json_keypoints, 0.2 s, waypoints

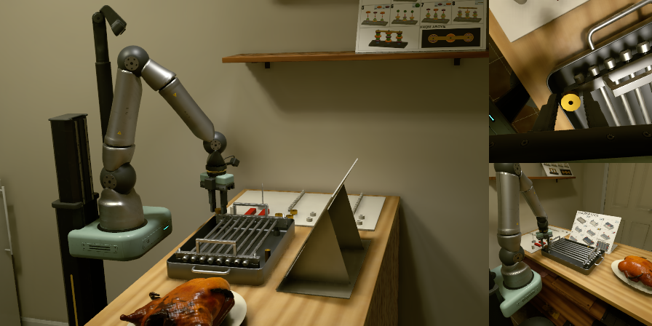R 344 106 83, 0 0 -100, 94 -35 0, 36. Base. Camera 1052 -1711 690, -31 92 -23, 95 31 -4
{"arm": {"points": [343.2, 106.8, 203.5, 317.6, 115.9, 83.4, 369.6, 96.6, 83.6]}, "base": [0.0, 0.0, 0.000]}

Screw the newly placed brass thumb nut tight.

{"arm": {"points": [343.0, 106.5, 203.5, 316.0, 103.0, 83.4, 371.1, 109.4, 83.6]}}
